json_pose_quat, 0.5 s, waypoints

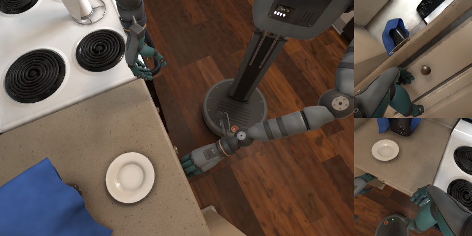R 348 -326 290, -14 56 -82, 62 -59 -51, 46, tips 15 16 125, 21 77 125, 4 77 126, -13 78 121, -28 80 109. L 545 -137 63, 31 -30 -90, -64 63 -44, 67, tips 15 -4 124, 21 -89 126, 4 -85 125, -13 -90 122, -27 -90 109. Camera 642 -109 845, -29 -16 -94, -36 93 -5
{"right": {"position": [0.348, -0.326, 0.290], "rotation": [0.300, -0.892, -0.337, -0.034], "gripper": 0.046, "thumb": [0.015, 0.016, 0.125], "index": [0.021, 0.077, 0.125], "middle": [0.004, 0.077, 0.126], "ring": [-0.013, 0.078, 0.121], "little": [-0.028, 0.080, 0.109]}, "left": {"position": [0.545, -0.137, 0.063], "rotation": [0.087, -0.375, 0.900, -0.205], "gripper": 0.067, "thumb": [0.015, -0.004, 0.124], "index": [0.021, -0.089, 0.126], "middle": [0.004, -0.085, 0.125], "ring": [-0.013, -0.090, 0.122], "little": [-0.027, -0.090, 0.109]}}

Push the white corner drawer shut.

{"right": {"position": [0.349, -0.328, 0.289], "index": [0.021, 0.078, 0.125], "ring": [-0.012, 0.078, 0.122]}, "left": {"position": [0.537, -0.130, 0.063], "rotation": [0.085, -0.374, 0.901, -0.200], "gripper": 0.073, "thumb": [0.015, -0.005, 0.125], "index": [0.021, -0.090, 0.126], "middle": [0.003, -0.097, 0.125], "ring": [-0.012, -0.090, 0.122], "little": [-0.027, -0.092, 0.109]}}
